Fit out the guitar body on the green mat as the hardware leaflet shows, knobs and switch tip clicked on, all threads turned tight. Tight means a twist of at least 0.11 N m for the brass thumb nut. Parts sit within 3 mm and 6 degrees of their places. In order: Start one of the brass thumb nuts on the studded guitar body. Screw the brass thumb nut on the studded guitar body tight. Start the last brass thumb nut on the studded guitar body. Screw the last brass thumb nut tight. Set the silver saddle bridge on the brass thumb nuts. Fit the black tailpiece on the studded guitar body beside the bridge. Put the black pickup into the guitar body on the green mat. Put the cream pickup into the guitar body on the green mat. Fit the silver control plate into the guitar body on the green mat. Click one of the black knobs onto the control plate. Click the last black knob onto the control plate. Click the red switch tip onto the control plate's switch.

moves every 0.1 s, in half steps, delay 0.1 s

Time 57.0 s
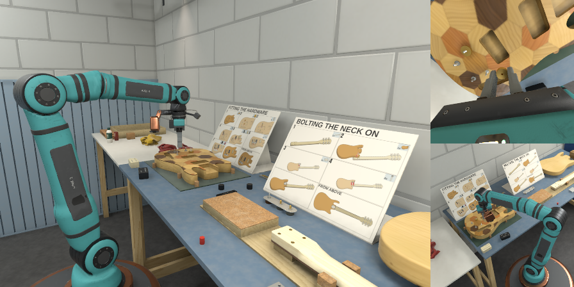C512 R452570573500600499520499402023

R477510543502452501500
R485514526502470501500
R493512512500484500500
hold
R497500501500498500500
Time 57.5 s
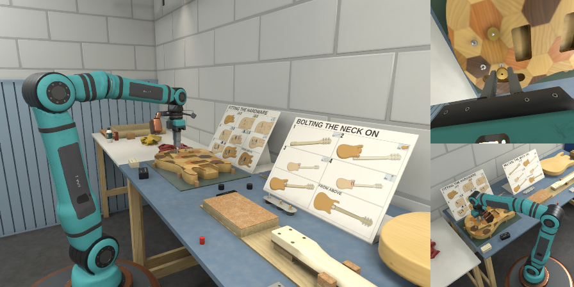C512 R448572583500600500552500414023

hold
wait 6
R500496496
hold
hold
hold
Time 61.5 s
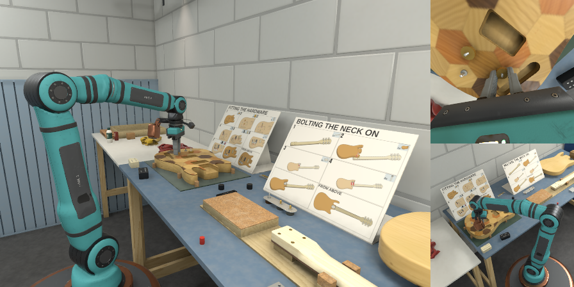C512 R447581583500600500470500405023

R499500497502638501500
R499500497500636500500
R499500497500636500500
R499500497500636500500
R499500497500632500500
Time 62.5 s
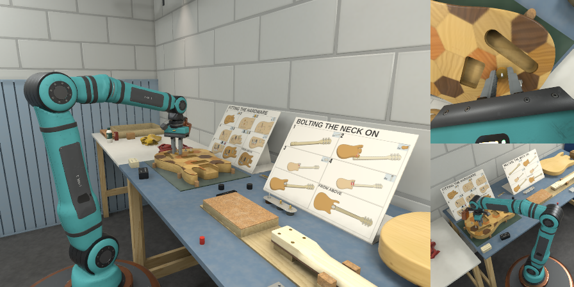C512 R448581583500600500408500538023

R499500497500550500500
R499500497500574500500
R499500497500602500500
R499500497500624500500
R499500497500634500500
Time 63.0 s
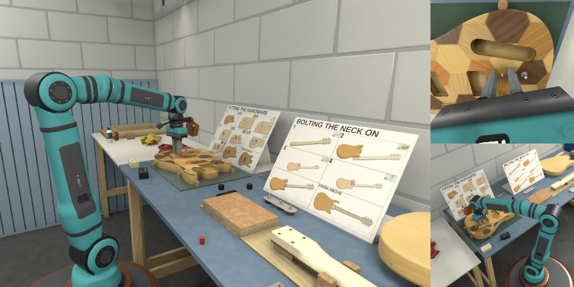C512 R448581583500600500438500579023

R499500497500636500500
R499500497500632500500
R499500497500606500500
R499500497500578500500
R499498497500556500500
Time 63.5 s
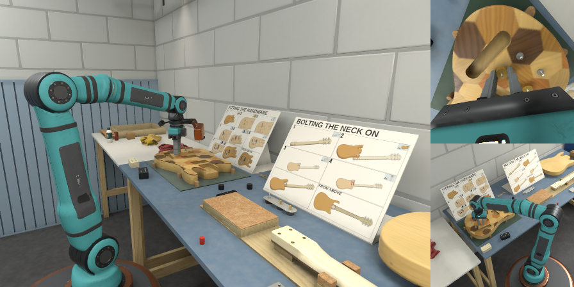C512 R448581583500600500523500597023

R498498499500548500500
R498498499500546500500
R498498499500550500500
R498498499500574500500
R498498499500602500500
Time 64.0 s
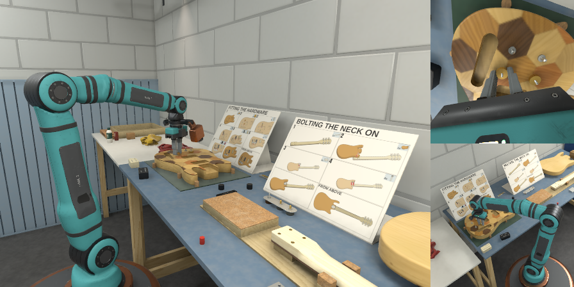C512 R448581583500600500557500582023

R498498499500624500500
R498498499500632500500
R498498499500634500500
R498498499500628500500
R498498499500592500500
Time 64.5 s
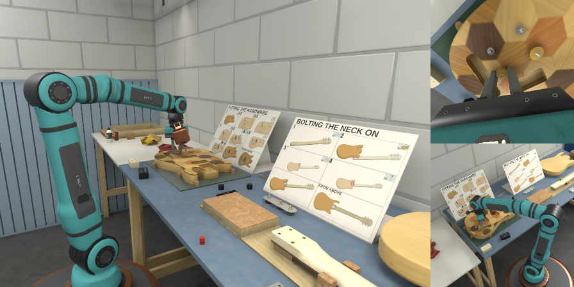C512 R448581583500600500600500508023

R498498499500550500500
R498498499500518500500
hold
hold
hold
R498498499500500500510
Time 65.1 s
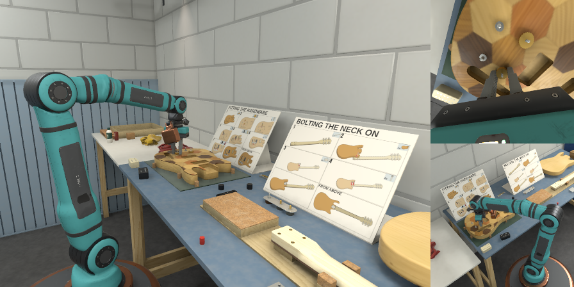C512 R447581583500600500597500477023

R498498499500500500508
hold
hold
R499498497500494500500
R501500498500484500500
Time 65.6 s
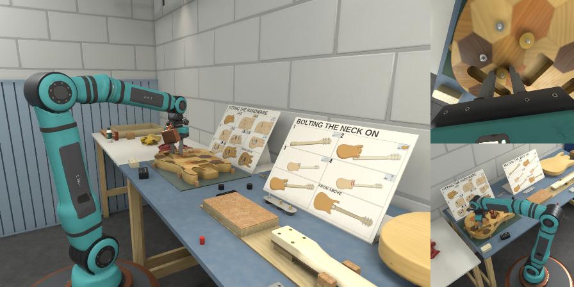C512 R447581583500600500597500477031

R501500498500456500500
R500498500500420500500
R498498499500388500500
R498498499500370500500
R499498497501366498500
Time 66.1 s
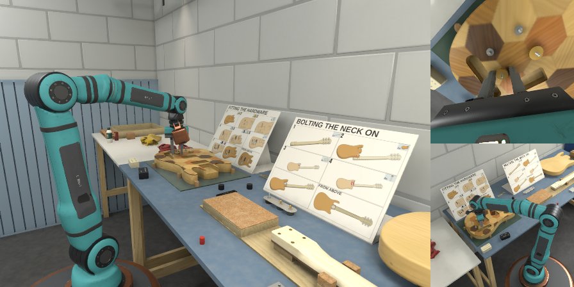C512 R448581583500600500597500524031

R499498497501364498500
R499498497502364501500
R498498499500364500500
R498498499500364500500
R498498499501364498500
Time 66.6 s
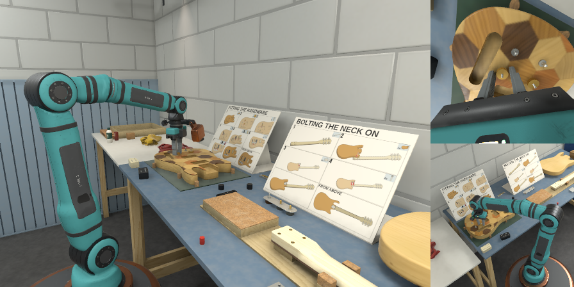C512 R448581583500600500534500594031

R499498497500364500500
R499498497502364501500
R499498497500364500500
R499498497502364501500
R498496499500364500500
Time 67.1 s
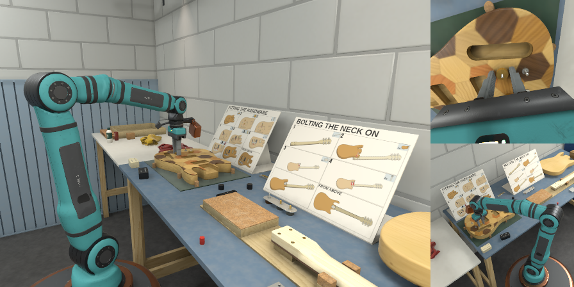C512 R447581583500600500440500580031

R500498500500364500500
R500498500500366500500
R499498497500366500500
R499498497500364500500
R499498497500364500500
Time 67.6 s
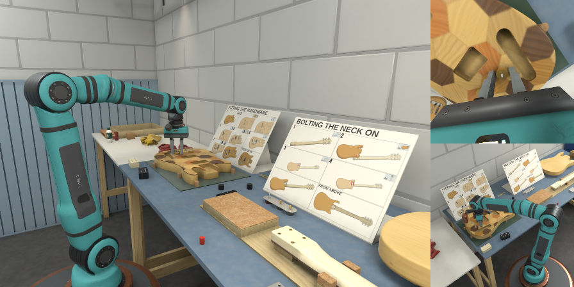C512 R447581583500600500400500495031

R501498498500364500500
R501498498499364502500
R498498499499364502500
R498498499500364500500
R498498499500388500500
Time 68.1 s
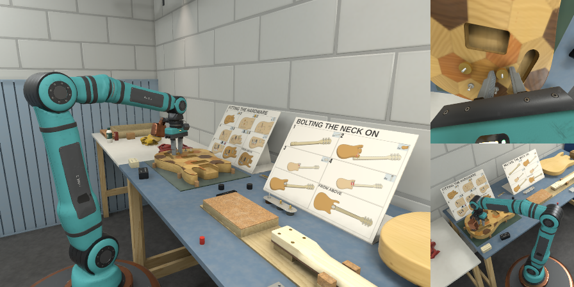C512 R448581583500600500449500414031

R499498497500430500500
hold
hold
hold
hold
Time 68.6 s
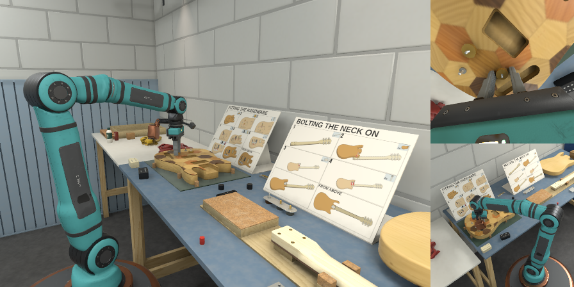C512 R448581583500600500487500401031

R498496499500500500469
hold
hold
hold
R498498499500524500500
R498498499500566500500
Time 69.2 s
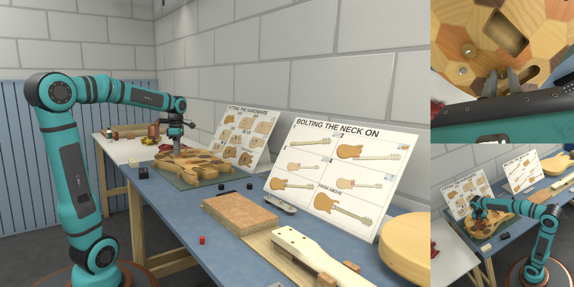C512 R447581583500600500487500401022

R498498499500606500500
R498498499500630500500
R499498497500636500500
R499498497500638500500
R499498497500638500500
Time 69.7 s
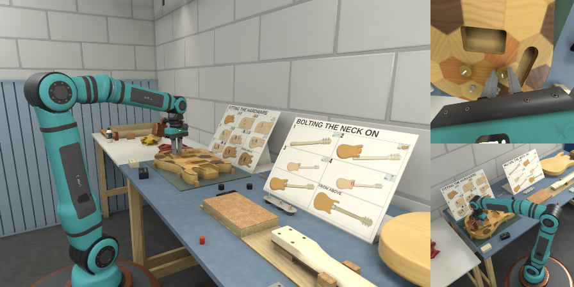C512 R447581583500600500427500431022

R498498499500640500500
R498498499500640500500
R498498499501638498500
R498496499501622498500
R498496499501594498500
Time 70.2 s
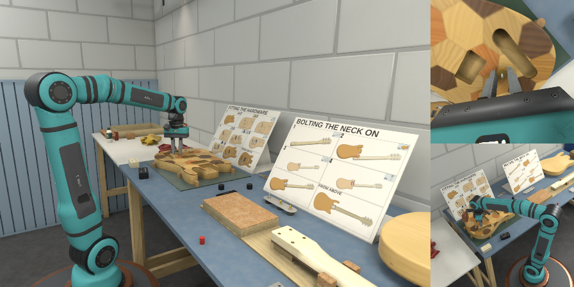C512 R447581583500600500403500525022

R498496499500568500500
R499496497500552500500
R499496497500548500500
R499496497500546500500
R498496499500562500500
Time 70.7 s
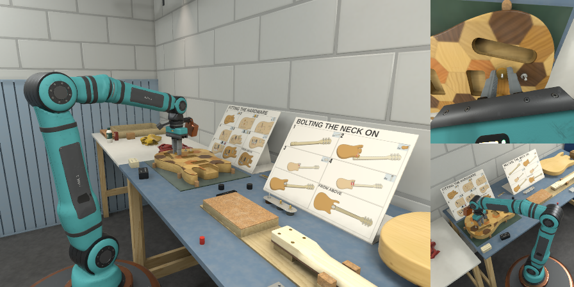C512 R448581583500600500430500571022

R498496499500590500500
R498496499500616500500
R498496499500632500500
R498496499500636500500
R498496499500638500500
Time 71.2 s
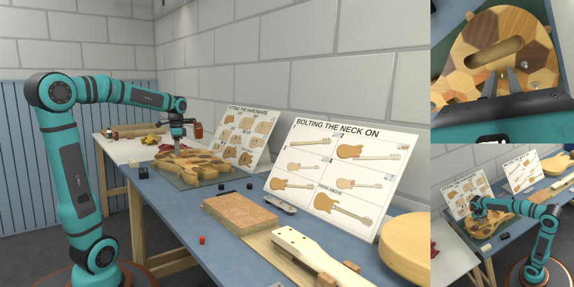C512 R448582583500600500488500599022

R498496499500638500500
R498496499500640500500
R498496499500640500500
R498496499500640500500
R498496499500638500500
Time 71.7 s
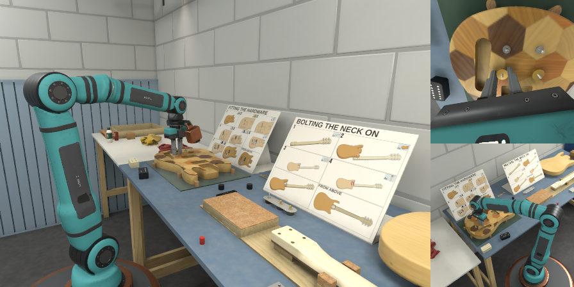C512 R448582583500600500577500563022

R498496499500638500500
R498496499500614500500
R498496499500572500500
hold
hold
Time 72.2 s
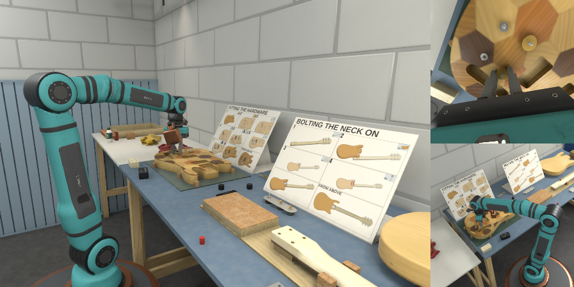C512 R447582583500600500598500481022

hold
hold
R498496499500500500510
R498496499500500500509
hold
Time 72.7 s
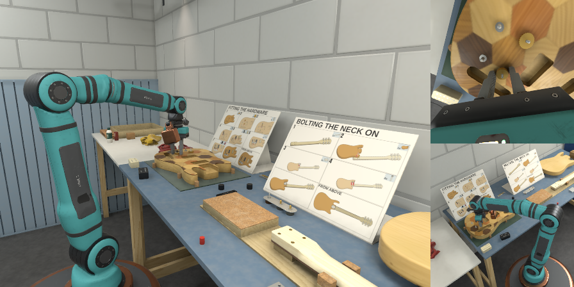C512 R447581583500600500597500477032

hold
R499498497500498500500
R499500497500488500500
R499500497500472500500
R501500498500434500500
R501498498500398500500
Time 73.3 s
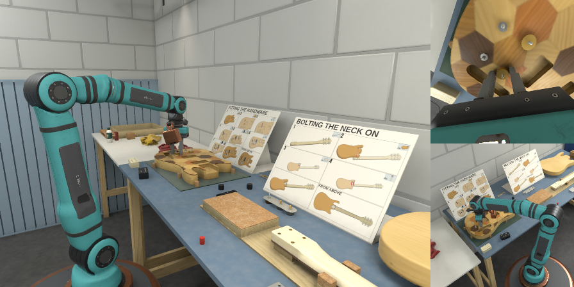C512 R447582583500600500599500486031

R498498499500370500500
R498498499500360500500
R498498499500358500500
R499498497500358500500
R499498497500356500500
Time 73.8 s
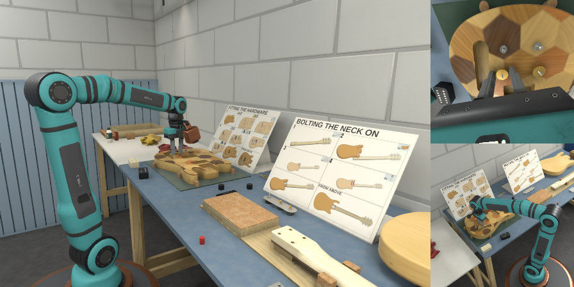C512 R448582583500600500571500571031

R499498497500356500500
R498498499500356500500
R498498499502356501500
R499498497502356501500
R499498497502356501500
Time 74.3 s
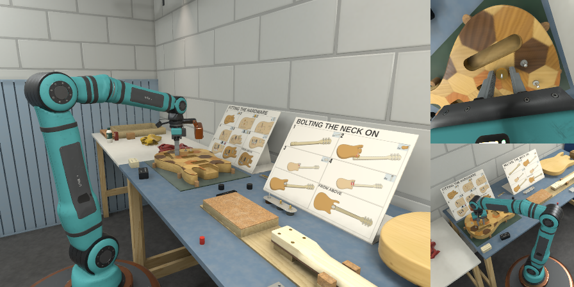C512 R447582583500600499475500597031

R499498497501358498500
R498498499501358498500
R499498497500356500500
R501496498500356500500
R501498498499356502500
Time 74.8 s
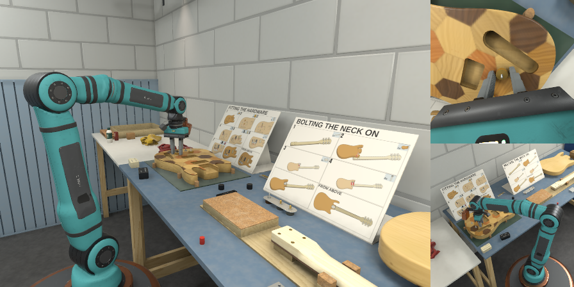C512 R447582583500600500404501528031

R500498500500358500500
R498498499500356500500
R498498499500356500500
R499498497499356502500
R501498498499358502500
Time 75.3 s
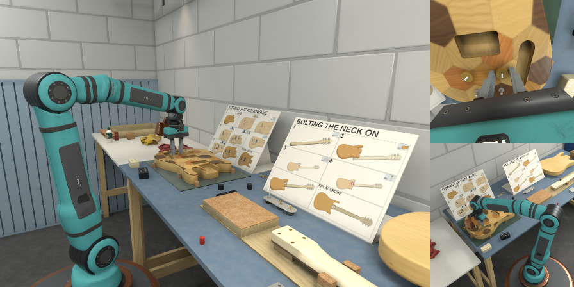C512 R447582583501600500428501431031

R501498498500358500500
R498498499500356500500
R498498499500356500500
R498498499500364500500
R498498499500402500500
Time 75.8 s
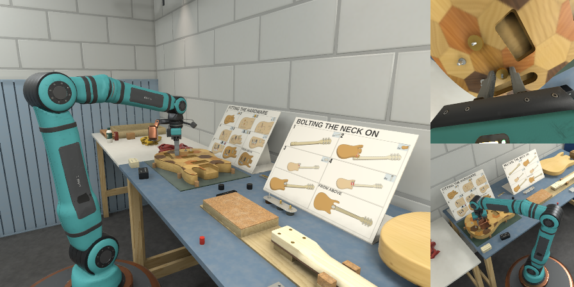C512 R447582583500600500522500403031

hold
hold
hold
hold
R501498498500500500469
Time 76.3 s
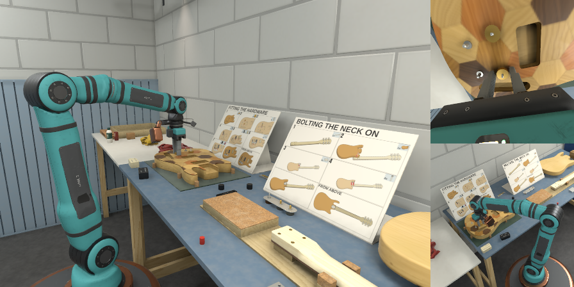C512 R447582583500600500553500415031

hold
hold
hold
R499498497500508500500
R499498497500544500500
R499498497500586500500
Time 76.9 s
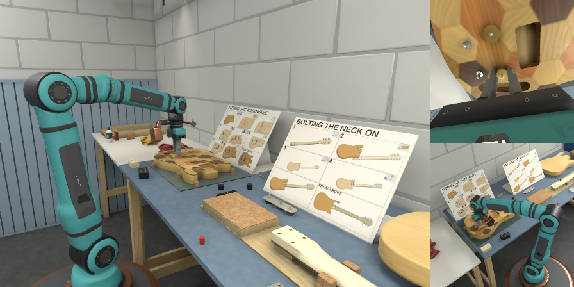C512 R447582583500600500551500414022

R499498497500618500500
R499498497500630500500
R499498497500634500500
R499498497500636500500
R499498497500636500500
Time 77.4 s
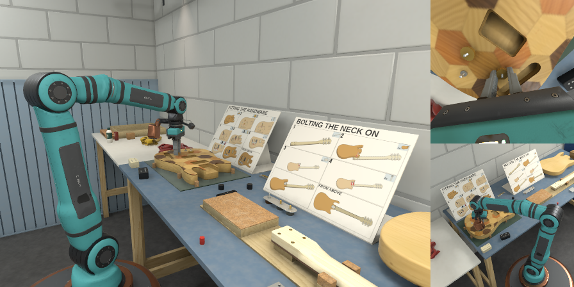C512 R447582583500600500469500405022

R499498497500636500500
R499498497500636500500
R499498497500636500500
R499496497500636500500
R499496497500636500500
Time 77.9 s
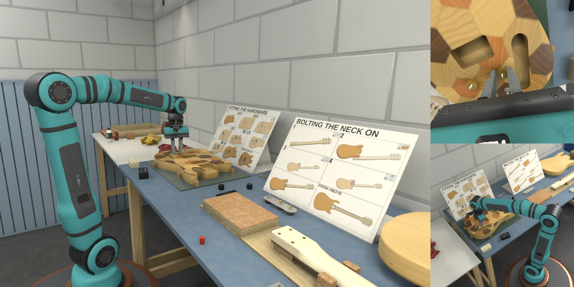C512 R447582583500600500404500473022

R499496497500636500500
R499496497500636500500
R499496497500636500500
R499496497500636500500
R499496497500636500500
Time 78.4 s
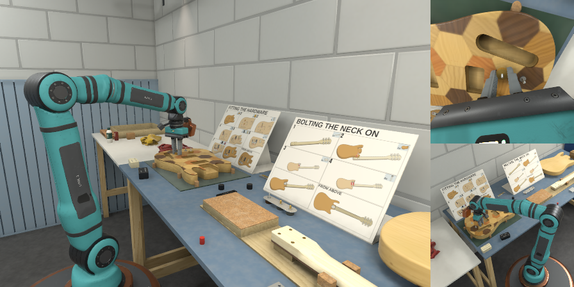C512 R448582583500600500424500565022

R499496497500634500500
R499496497500634500500
R499496497500636500500
R499496497500636500500
R498496499500636500500
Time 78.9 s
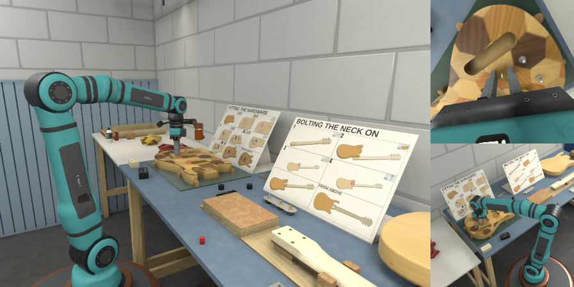C512 R448582583500600500512500599022

R498496499500636500500
R498496499500636500500
R498496499500636500500
R498496499500636500500
R498496499500636500500
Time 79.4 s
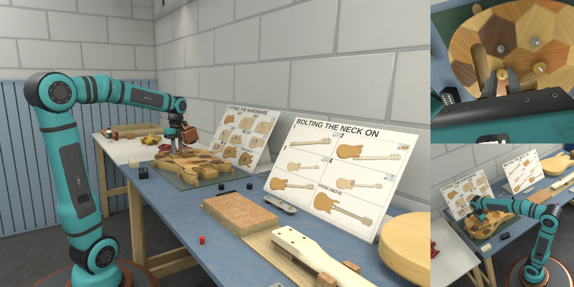C512 R448582583500600500589500545022

R498496499500628500500
R498496499500592500500
hold
hold
R498496499500504500500
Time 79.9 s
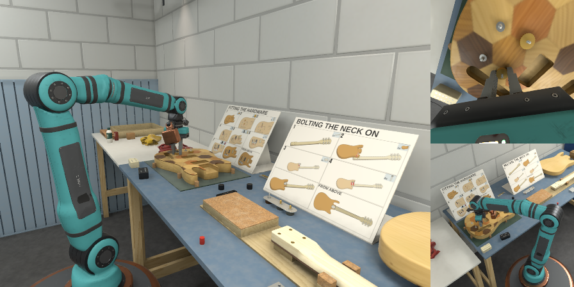C512 R447582583500600500598500478022

hold
hold
R498496499500500500510
R498496499500500500509
hold
hold
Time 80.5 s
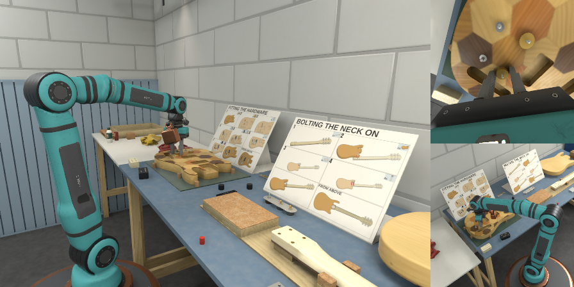C512 R447581583500600500597500477031

R501500498500494500500
R501500498500484500500
R499500497500454500500
R499498497500416500500
R499498497500382500500
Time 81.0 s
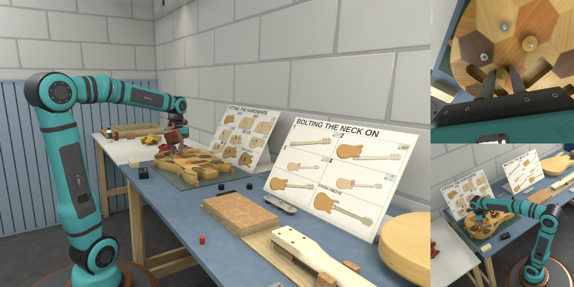C512 R448582583500600500600500491031

R498498499500364500500
R498498499500358500500
R498498499501356498500
R499498497501356498500
R499498497501356498500
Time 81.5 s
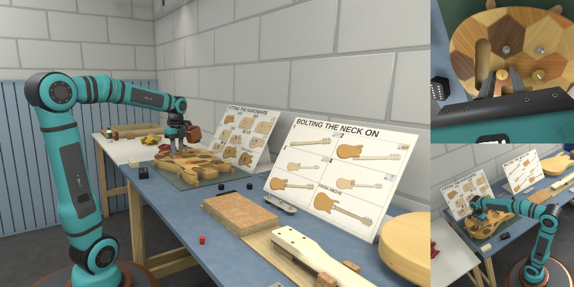C512 R448582583500600500563500578031

R499498497500356500500
R498498499500356500500
R498498499500358500500
R499498497502358501500
R499498497502358501500
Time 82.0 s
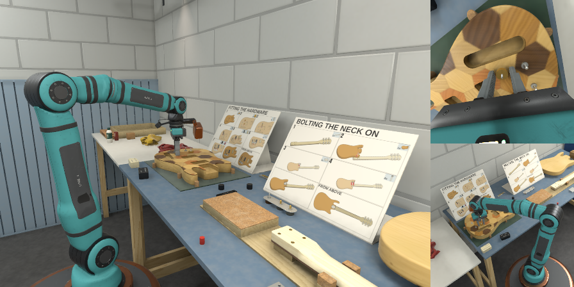C512 R447582583500600500465501594031

R501498498500356500500
R500496500500356500500
R500496500500356500500
R499498497500356500500
R499498497500356500500
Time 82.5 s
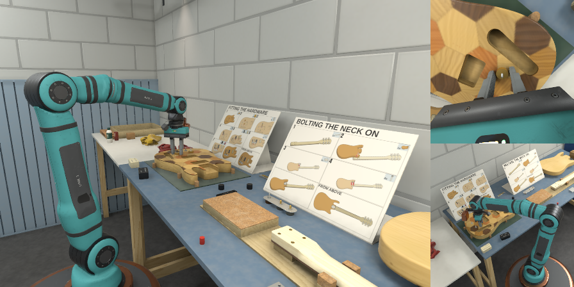C512 R448582583500600500402500518031

R499498497500356500500
R498498499500358500500
R498498499499358502500
R499498497499356502500
R501498498500356500500
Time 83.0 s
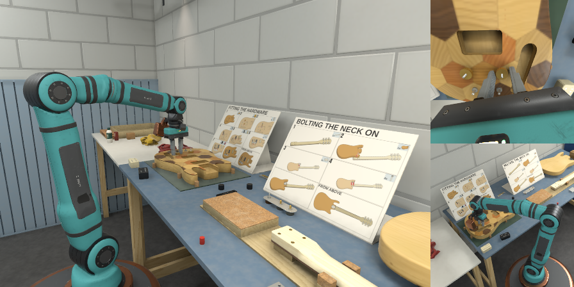C512 R447582583500600500435500424031

R501498498500356500500
R498498499500356500500
R498498499500356500500
R498498499500382500500
R499498497500426500500
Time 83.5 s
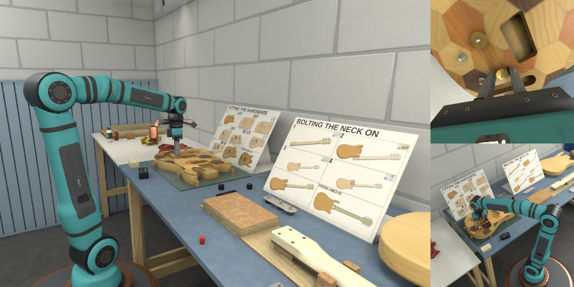C512 R447582583500600500532500405031

hold
hold
hold
hold
R498498499500500500469
hold
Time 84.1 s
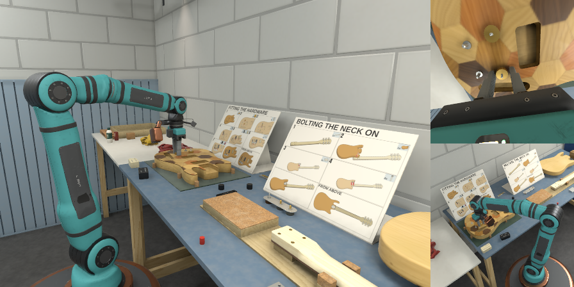C512 R447582583500600500553500415031

hold
hold
R500498500500524500500
R500498500500566500500
R500498500500604500500
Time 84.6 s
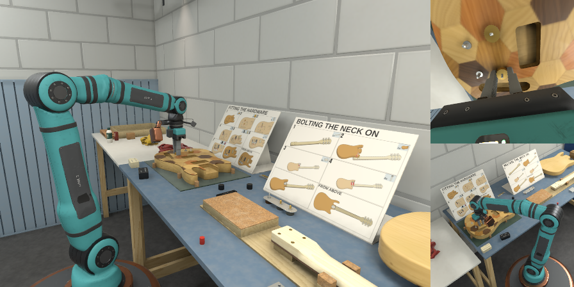C512 R447582583500600500551500414022

R501498498500626500500
R499498497500634500500
R499498497500636500500
R499498497500638500500
R499498497500636500500
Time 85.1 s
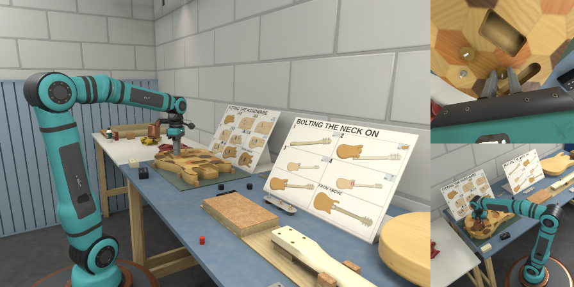C512 R447582583500600500469500405022

R499498497500636500500
R499498497500636500500
R499498497500636500500
R499498497500636500500
R499498497500636500500
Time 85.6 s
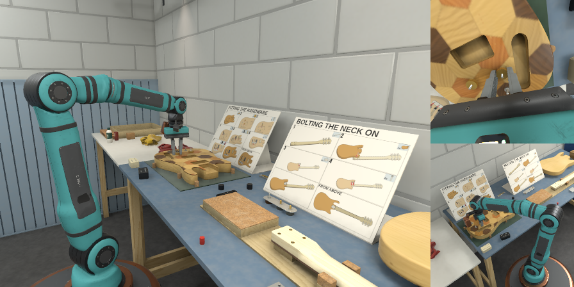C512 R447582583500600500404500473022

R499498497500636500500
R499498497500636500500
R499498497500636500500
R499498497500636500500
R499496497500634500500
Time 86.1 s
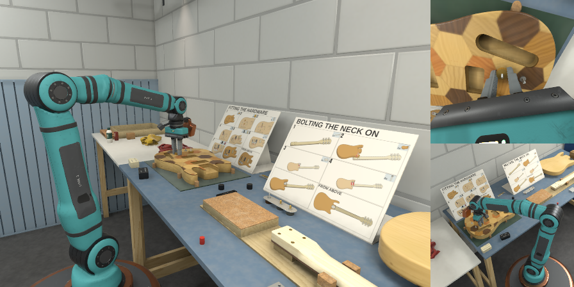C512 R448582583500600500424500565022

R499496497500634500500
R499496497500636500500
R498496499500636500500
R498496499500636500500
R498496499500636500500
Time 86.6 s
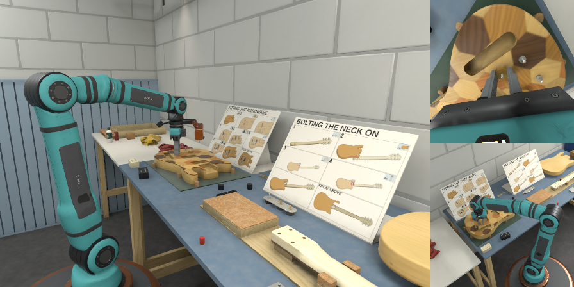C512 R448582583500600500512500599022

R498496499500636500500
R498496499500636500500
R498496499500636500500
R498496499500636500500
R498496499500636500500
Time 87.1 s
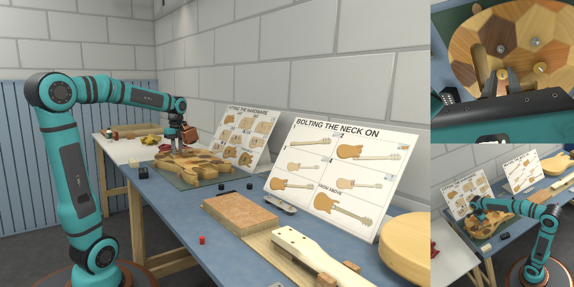C512 R448582583500600500589500545022

R498496499500612500500
R498496499500570500500
hold
hold
hold
